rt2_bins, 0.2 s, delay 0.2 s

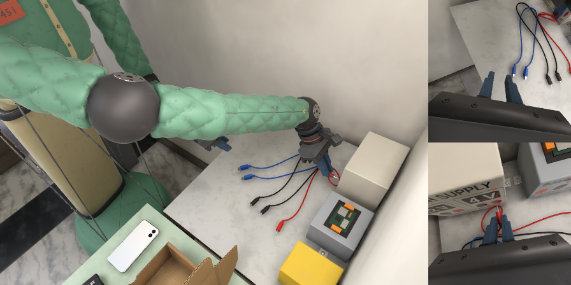R 906 233 51, 50 -7 -86, -14 -99 -1, 10. L 601 158 88, 41 41 -82, 71 -71 0, 24. Base. Camera 953 -366 810, -40 53 -75, 85 52 -9

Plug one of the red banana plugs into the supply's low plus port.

0 131 128 128 128 128 128 255 128 128 128 128 128 128 199 128 128 128
